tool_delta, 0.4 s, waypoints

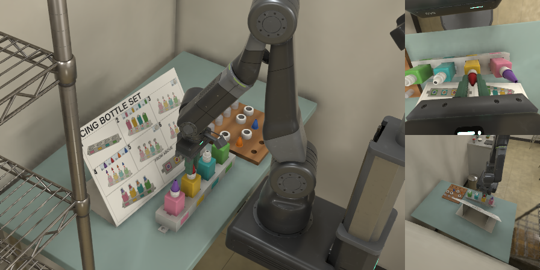R 37 1106 1136, 0 100 1, -53 0 -85, 19. Base. Camera 1242, 4 65 76, 100 -6 0

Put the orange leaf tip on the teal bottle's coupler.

R500500501500500500513 B500500500
